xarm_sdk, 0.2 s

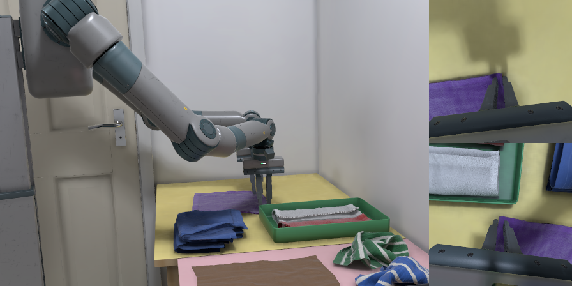R 637 -104 776, 0 0 -100, -94 33 0, 15. L 706 100 776, 5 -2 -100, 95 -32 5, 14. Base. Camera -20 -1510 1267, 33 93 -17, 94 -34 -5
right.set_servo_cartesian([637.0, -103.7, 775.9, -179.8, -0.1, -109.3])
right.set_gripper_position(102)
left.set_servo_cartesian([705.6, 99.8, 776.3, 176.9, 0.0, 71.2])
left.set_gripper_position(93)
base.move(0.0, 0.0, 0.0)

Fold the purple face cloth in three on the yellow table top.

right.set_servo_cartesian([632.5, -102.8, 773.3, -180.0, -0.1, -109.3])
right.set_gripper_position(62)
left.set_servo_cartesian([700.9, 100.7, 773.1, 177.0, 0.0, 71.2])
left.set_gripper_position(66)
base.move(0.0, 0.1, 0.0)
